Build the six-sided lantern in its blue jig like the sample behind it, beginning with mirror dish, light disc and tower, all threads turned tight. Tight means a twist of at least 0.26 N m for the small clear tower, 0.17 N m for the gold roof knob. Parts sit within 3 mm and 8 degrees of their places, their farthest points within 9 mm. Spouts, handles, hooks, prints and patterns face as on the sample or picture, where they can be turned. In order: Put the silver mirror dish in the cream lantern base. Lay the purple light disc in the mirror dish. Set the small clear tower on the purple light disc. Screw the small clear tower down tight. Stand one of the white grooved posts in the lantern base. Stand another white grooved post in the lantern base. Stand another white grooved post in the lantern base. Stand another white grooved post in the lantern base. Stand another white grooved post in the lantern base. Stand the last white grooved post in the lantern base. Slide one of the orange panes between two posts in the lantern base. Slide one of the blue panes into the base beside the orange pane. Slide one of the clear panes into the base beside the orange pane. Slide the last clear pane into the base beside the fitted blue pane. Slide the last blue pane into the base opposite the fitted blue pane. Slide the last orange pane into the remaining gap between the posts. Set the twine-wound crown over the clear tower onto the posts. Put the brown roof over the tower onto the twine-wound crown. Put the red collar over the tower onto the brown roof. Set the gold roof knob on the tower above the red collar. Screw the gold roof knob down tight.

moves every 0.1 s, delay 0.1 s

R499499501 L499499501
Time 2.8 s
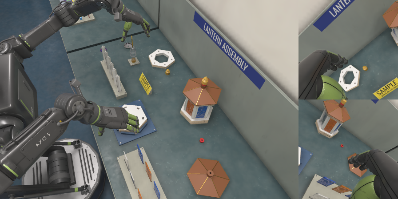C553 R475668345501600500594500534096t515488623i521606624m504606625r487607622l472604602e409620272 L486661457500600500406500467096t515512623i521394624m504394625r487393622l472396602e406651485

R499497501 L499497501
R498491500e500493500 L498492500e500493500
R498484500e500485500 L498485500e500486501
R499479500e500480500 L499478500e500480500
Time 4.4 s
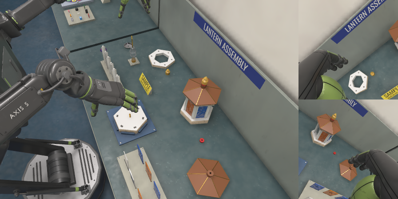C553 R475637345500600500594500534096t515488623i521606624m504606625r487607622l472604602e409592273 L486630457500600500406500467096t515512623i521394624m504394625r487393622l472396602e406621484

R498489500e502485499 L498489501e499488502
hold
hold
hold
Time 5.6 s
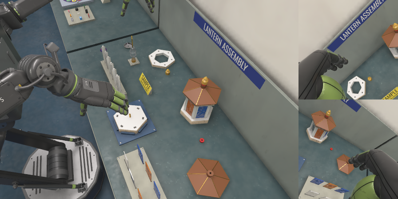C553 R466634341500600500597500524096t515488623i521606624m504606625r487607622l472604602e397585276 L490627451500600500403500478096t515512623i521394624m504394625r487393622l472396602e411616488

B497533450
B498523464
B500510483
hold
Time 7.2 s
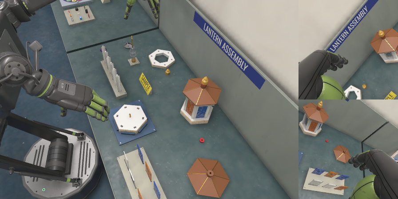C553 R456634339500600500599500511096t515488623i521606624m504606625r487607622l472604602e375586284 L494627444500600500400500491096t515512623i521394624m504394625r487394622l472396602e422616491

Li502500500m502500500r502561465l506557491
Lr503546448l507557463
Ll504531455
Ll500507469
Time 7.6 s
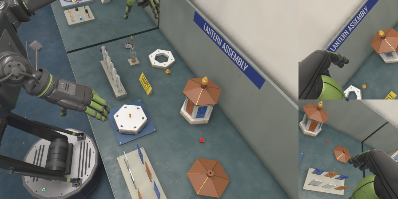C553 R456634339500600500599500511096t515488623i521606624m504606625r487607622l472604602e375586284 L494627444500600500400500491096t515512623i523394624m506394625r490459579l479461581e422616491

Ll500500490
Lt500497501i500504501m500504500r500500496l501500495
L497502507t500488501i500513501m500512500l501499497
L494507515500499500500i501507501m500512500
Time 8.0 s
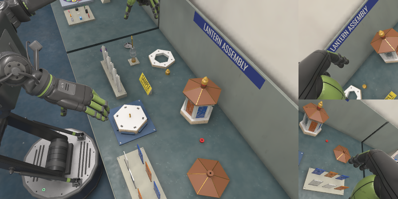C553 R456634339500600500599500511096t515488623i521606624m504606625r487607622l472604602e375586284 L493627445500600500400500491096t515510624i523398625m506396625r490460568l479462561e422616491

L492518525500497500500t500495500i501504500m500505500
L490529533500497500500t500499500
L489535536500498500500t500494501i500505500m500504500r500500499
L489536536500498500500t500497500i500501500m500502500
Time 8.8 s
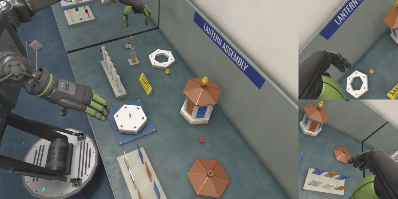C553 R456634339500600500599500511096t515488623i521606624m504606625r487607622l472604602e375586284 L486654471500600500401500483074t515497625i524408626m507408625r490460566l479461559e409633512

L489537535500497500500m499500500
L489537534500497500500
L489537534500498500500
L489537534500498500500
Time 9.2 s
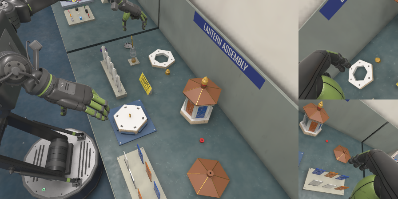C553 R456634339500600500599500511096t515488623i521606624m504606625r487607622l472604602e375586284 L482671487500600500402500480076t515499625i524408626m506407625r490460566l479461559e396640522

L489537535500497500500
L489537534500497500500
L489537534500498500500
L489537534500498500500
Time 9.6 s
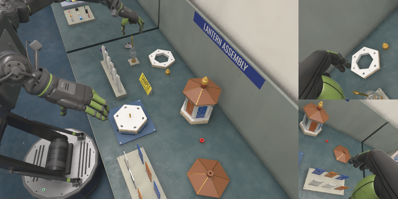C553 R456634339500600500599500511096t515488623i521606624m504606625r487607622l472604602e375586284 L478688502500600500403500476076t515499625i524408626m506407625r490460566l479461559e385645527

L490537534500497500500e484503505
L490537534500497500500e486502504
L489536533501498500500
L489537534501498500500
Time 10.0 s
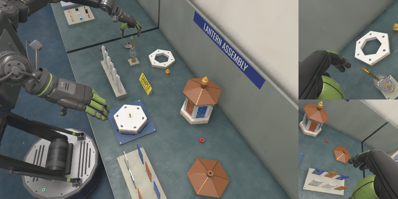C553 R456634339500600500599500511096t515488623i521606624m504606625r487607622l472604602e375586284 L474705518500600499404499472076t515499625i524408626m506408625r490460566l479461559e377647530

L489537534500497499500
L489536533500497499500
L490537532500497500500
L491537529
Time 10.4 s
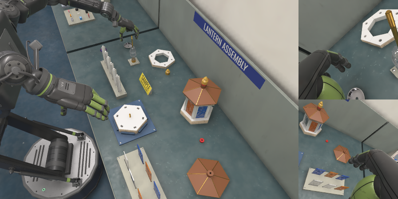C553 R456634339500600500599500511096t515488623i521606624m504606625r487607622l472604602e375586284 L470722533500600499405500469076t515499625i524408626m506408625r490460566l479461559e374651530

L493532520501498500500
L496524508
L498513502
hold
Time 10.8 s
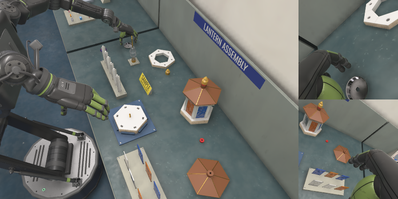C553 R456634339500600500599500511096t515488623i521606624m504606625r487607622l472604602e375586284 L468735540499600500406499467076t515499625i524408626m506408625r490460566l479461559e375656529

hold
L500498499
hold
L499500500
L497505501
L496510501
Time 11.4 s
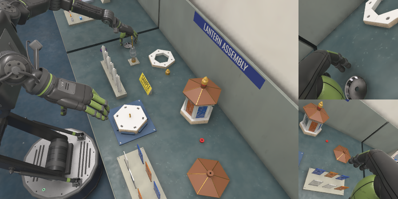C553 R456634339500600500599500511096t515488623i521606624m504606625r487607622l472604602e375586284 L468736540500600500406500466076t515499625i524408626m506408625r490460566l479461559e375656528

L497511501
L498509500
L500504499
L500500500
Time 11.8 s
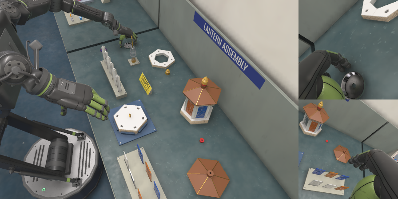C553 R456634339500600500599500511096t515488623i521606624m504606625r487607622l472604602e375586284 L467741541500600500406500466076t515499625i524408626m506408625r490460566l479461559e376658527

hold
Lm501500500
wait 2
L499498499m500499500
L498497498
hold
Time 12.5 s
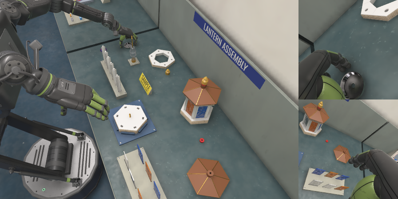C553 R456634339500600500599500511096t515488623i521606624m504606625r487607622l472604602e375586284 L467741541500600500406500466076t515499625i524408626m507408625r490460566l479461559e376659527

hold
L500499500
Lt500498500i500502500m500504500
Lt500497500i500504500m500505500
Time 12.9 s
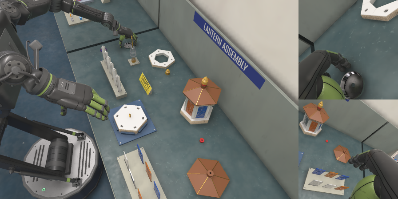C553 R456634339500600500599500511096t515488623i521606624m504606625r487607622l472604602e375586284 L467741541500600500406500466076t515499625i524408626m507407625r490460566l479461559e376658527

Lt500497500m500505500
Lt500497500i500504500m500505500
Lt500497500i500504500m500505500
Lt500497500i500504500m500505500
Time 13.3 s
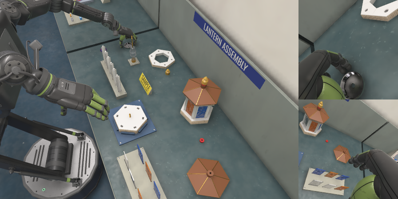C553 R456634339500600500599500511096t515488623i521606624m504606625r487607622l472604602e375586284 L467741541500600500406500466068t515496625i524412626m506413625r490460566l479461559e376658527

Lt500497500i500504500m500505500
Lt500497500i500504500m500505500
Lt500496500i500504500m500505500
Li500505500m500505500
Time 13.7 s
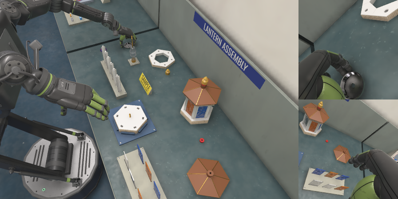C553 R456634339500600500599500511096t515488623i521606624m504606625r487607622l472604602e375586284 L467741541500600500406500466059t515492625i524417626m506420625r490460566l479461559e376658527

Lt500496500i500505500m500505500
Lt500496500i500505500m500502500
Lt500501500i500506500m500499500
Lt500498500i500501500m500502500
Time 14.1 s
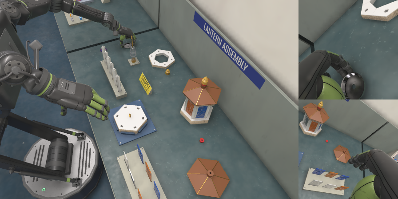C553 R456634339500600500599500511096t515488623i521606624m504606625r487607622l472604602e375586284 L467741541500600500406500466052t515490625i524423626m506424626r490460566l479461559e376658527

Lt500490499i499503499m500505499r500499499l500500499
Lt501482498i499506499m500508498r500500497l500500497
L499498499t501481498i499508499m500509498
L499490499t501481497i499510498m500511497r500500497l501500497
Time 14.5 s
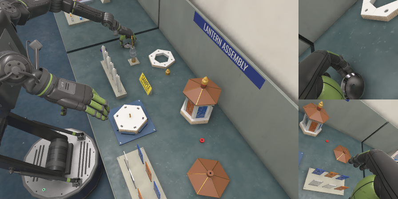C553 R456634339500600500599500511096t515488623i521606624m504606625r487607622l472604602e375586284 L467741541500600500406500466049t515488624i524424625m506424625r490460565l479461558e376658527

L499479500i499511498r500500497
L500464500r500500497l501499498
L499453499t501481498i499509499r500500497l500500498e489478508
L499446499e489476508
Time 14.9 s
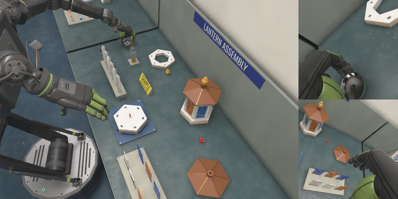C553 R456634339500600500599500511096t515488623i521606624m504606625r487607622l472604602e375586284 L467732541500600500406500466048t515488624i524425625m507425625r491460561l479460555e374655529

L499445499499500500500r500499497l500500498
L499445499
L499444499
L499445497r499499499l500499499
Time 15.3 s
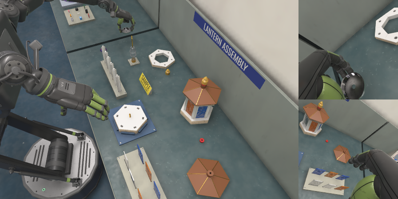C553 R456634339500600500599500511096t515488623i521606624m504606625r487607622l472604602e375585284 L467708541500600500406500466048t515488624i524425626m507425625r491459558l479460553e369645532

L500446493
L502452481
L503462466r500499499l500499499
L504480455
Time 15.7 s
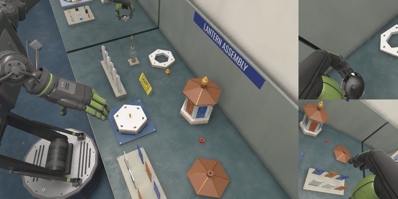C553 R456634339500600500599500511096t515488623i521606624m504606625r487607622l472604602e375585284 L468686537500600500406500467048t515488624i524425626m507425625r490459557l478459552e368641533

L504495448
L504505446e514503497
L505508446e519504495
L505507446e523507493
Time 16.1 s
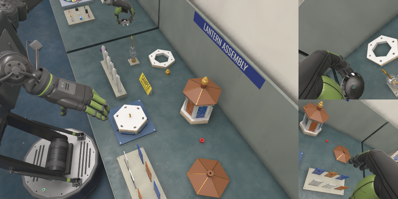C553 R456634339500600500599500511096t515488623i521606624m504606625r487607622l472604602e375586284 L469682516500600500406500467048t515488624i524425626m507425625r490458556l478458551e373641532

L505508445e526508491
L504508446
L504507446
L504508446
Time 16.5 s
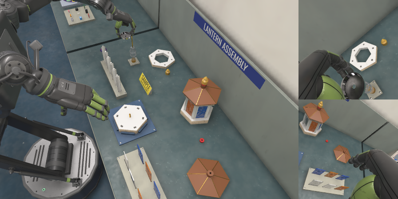C553 R456634339500600500599500511096t515488623i521606624m504606625r487607622l472604602e375586284 L471686492500600500406500467048t515488624i524425626m507425625r490458556l478458551e384645528

L505508446
L505508446
L504508446
L504508447e534509470
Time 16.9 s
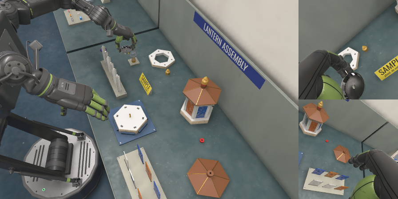C553 R456634339500600500599500511096t515488623i521606624m504606625r487607622l472604602e375586284 L473690468500600500406500467048t515488624i524425626m507425625r490458556l478458551e399650518

L504508447e533507467
L504508447e531508464
L504508446e530509459
L504508448501500499500e527508458
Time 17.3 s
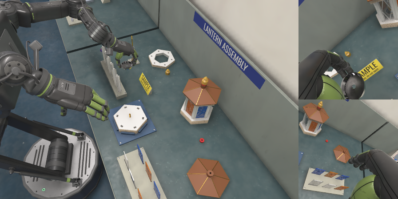C553 R456634339500600500599500511096t515488623i521606624m504606625r487607622l472604602e375586284 L475694444499600500406499467048t515488624i524425626m507425625r490458556l478458551e413654503

L504508448e524507456
L504507447e521506454
L504508447e518506452
L504515451e513507454
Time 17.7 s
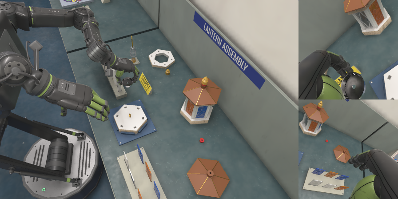C553 R456634339500600500599500511096t515488623i521606624m504606625r487607622l472604602e375586284 L476698420500600501406500467048t515488624i524425626m507425625r490458556l478458551e424657484

L503523455
L502533465
L501542477
L500538489
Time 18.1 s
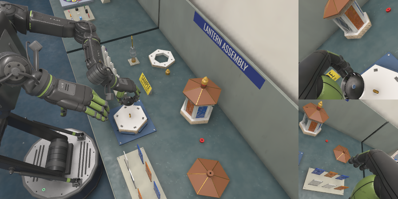C553 R456634339500600500599500511096t515488623i521606624m504606625r487607622l472604602e375585284 L478708400500600501406500467048t515488624i524425626m507425625r490458556l478458551e427662465

L499529497
L499515501
L499504501
hold
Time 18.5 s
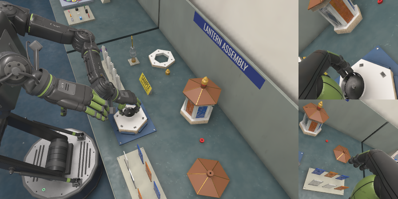C553 R456634339500600500599500511096t515488623i521606624m504606625r487607622l472604602e375585284 L478722397500600501406500467048t515488624i524425626m507425625r490458556l478458551e425669461

hold
L499499501
hold
L499499502
L499499502
L499499502
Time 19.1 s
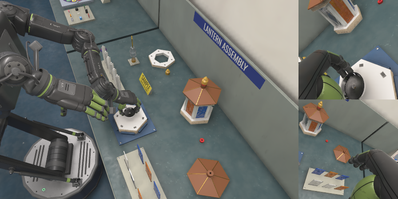C553 R456634339500600500599500511096t515488623i521606624m504606625r487607622l472604602e375585284 L478722397500600500406500467048t515488624i524425626m507425625r490458556l478458551e425669461

hold
hold
L498502502
L498505503
L498507502e500500500
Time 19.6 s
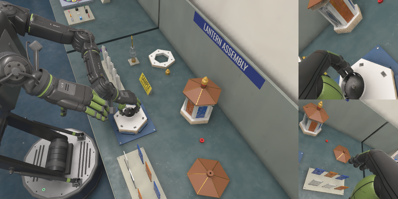C553 R456634339500600500599500511096t515488623i521606624m504606625r487607622l472604602e375585284 L478723398500600500406500467048t515488624i524425626m507426625r490458556l478458551e425669461

L499508501
L499510501
L498513500
L499512500
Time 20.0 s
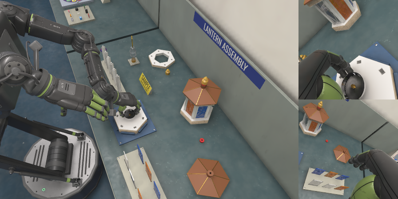C553 R456634339500600500599500511096t515488623i521606624m504606625r487607622l472604602e375585284 L478727398500600500406500467048t515488624i524425626m507425625r490458556l478458551e424670461

L499508501
L498503501
hold
L499499500
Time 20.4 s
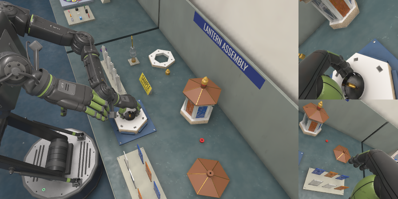C553 R456634339500600500599500511096t515488623i521606624m504606625r487607622l472604602e375585284 L478731398500600500406500467048t515488624i524425626m507425625r490458556l478458551e423672461

hold
Lt501486499i500507499m499507499r500499500
Lt500495500i500502500m500502500
Lt500501500i500499500m500499500r500501500
Lt500503500i500497500m501497500r500501500
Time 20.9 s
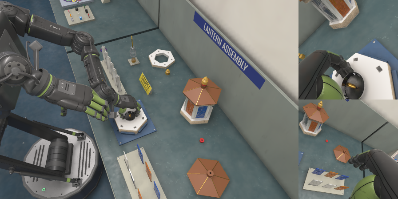C553 R456634339500600500599500511096t515488623i521606624m504606625r487607622l472604602e375585284 L478731398500600500406500467050t515489624i524424626m506425626r490457556l478458551e423672460

L499498501t500505500i500495500m500495500
L499490501t500509499i499488499m500487499r500500503l500502504
L499479501500499500500t500504500i499491500m500490500r500501503l500501503
L499466501500496500500t500501500i500495500r500501507l501502506
